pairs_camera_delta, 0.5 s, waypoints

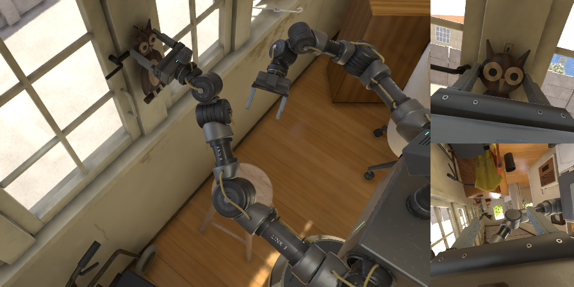R 159 -110 1261, -34 93 -12, 93 31 -18, 93. L -191 -274 1047, -81 -58 7, 55 -72 42, 83. Camera 2117, 0 -51 -86

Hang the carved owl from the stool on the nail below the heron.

R: position x=+0 y=+0 z=+0 rotation rx=+0.0 ry=-0.1 rz=+0.0 | L: position x=-4 y=+2 z=+9 grip=-10
